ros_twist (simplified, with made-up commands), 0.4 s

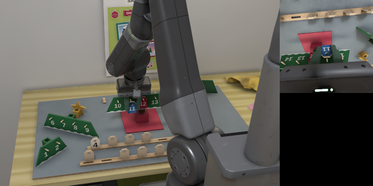R 492 85 124, 21 0 -98, 0 100 0, 30. Base. Camera -545 274 838, 83 -17 -53, -19 -98 1

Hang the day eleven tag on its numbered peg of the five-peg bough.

twist: {linear: {x: 0.027, y: -0.001, z: -0.002}, angular: {x: 0.00, y: 0.00, z: 0.00}}
gripper: {position: 0.020}
cmd_vel: {linear: {x: 0.000, y: 0.000}, angular: {z: 0.000}}
